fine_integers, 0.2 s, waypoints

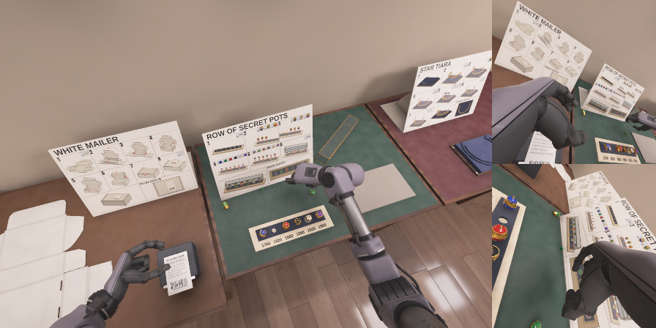R 512 -326 92, 23 -12 -97, 55 83 3, 21, tips 15 20 109, 23 69 110, 5 44 74, -11 40 66, -27 38 59. L 369 170 237, 8 -90 -43, -95 -20 23, 48, tips 15 -16 124, 23 -78 126, 5 -78 125, -11 -40 66, -27 -37 59. Base. Head -17 60. Camera 223 -20 877, 47 -15 -87, -30 -96 0
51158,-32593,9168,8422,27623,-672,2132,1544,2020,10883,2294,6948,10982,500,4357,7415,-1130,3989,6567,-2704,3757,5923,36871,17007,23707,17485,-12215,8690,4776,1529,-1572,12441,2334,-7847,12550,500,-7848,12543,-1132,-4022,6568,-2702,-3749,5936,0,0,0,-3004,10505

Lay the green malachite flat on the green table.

52930,-27956,7322,4692,27024,-442,1463,1547,2393,10844,2294,6448,10982,500,4307,7471,-1138,3988,6577,-2736,3762,5891,36905,17044,23688,17482,-12216,8688,4799,1537,-1550,12441,2349,-7854,12549,500,-7854,12539,-1172,-4021,6577,-2673,-3710,5907,-9,43,1,-2933,10513
